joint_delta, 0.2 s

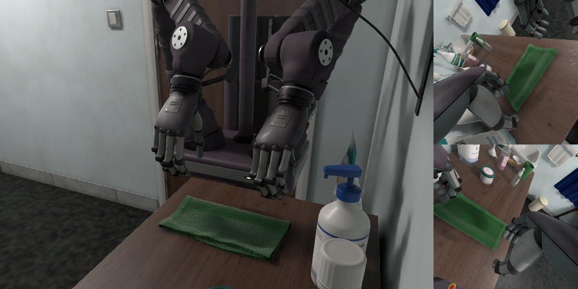R joints -48 21 -5 115 -42 46 72, 492 55 925, -21 4 -98, 98 -3 -21, 54, tips 15 7 139, 21 76 140, 4 76 141, -13 77 136, -27 80 120. L joints -8 -2 1 126 -31 33 2, 496 248 918, -9 15 -98, -92 37 15, 54, tips 15 -8 139, 21 -77 141, 4 -77 140, -13 -77 136, -27 -80 120. Torso joints 379. Camera 1057 362 1226, -85 -37 -38, -40 92 -1

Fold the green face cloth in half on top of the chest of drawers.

R491488502518500502512501t500500500m501501500r500501499l500500500 L499483502517501503502501t500501500i500500500m500500500r500501500
